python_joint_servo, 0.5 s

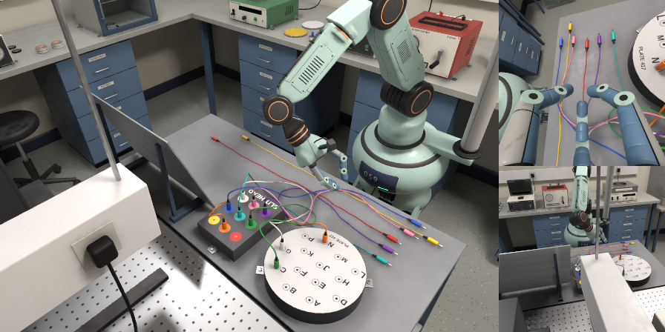R joints 16 19 104 37 79 -1, 384 32 114, -23 64 -73, 76 -35 -54, 22, tips 0 -23 147, 15 9 147, -15 9 146. Torso joints 232. Base. Camera 1043 399 766, -53 -57 -63, -70 71 -4
arm.servo_j([0.278, 0.337, 1.818, 0.642, 1.376, -0.013])
arm.gripper.move(0.022)
arm.move_thumb(0.000, -0.023, 0.147)
arm.move_index(0.015, 0.009, 0.147)
arm.move_middle(-0.015, 0.009, 0.146)
torso.move(0.232)
base.move(0.000, 0.000, 0.000)

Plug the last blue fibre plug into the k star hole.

arm.servo_j([0.274, 0.266, 2.207, 0.937, 1.251, 0.212])
arm.gripper.move(0.023)
arm.move_middle(-0.014, 0.009, 0.147)
